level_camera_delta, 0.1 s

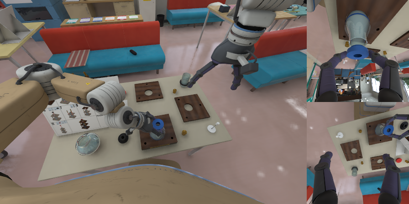R 202 264 260, 0 100 0, -100 0 7, 126, tips 0 -74 146, 0 74 147. L 19 478 212, 51 82 27, -48 1 88, 48, tips 0 32 146, 0 -32 146. Base. Head 4 54. Camera 634, 0 81 58, 100 0 0

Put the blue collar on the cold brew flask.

R500500500 L500510501501500500485t500475492i500535487 B500500500 E500500
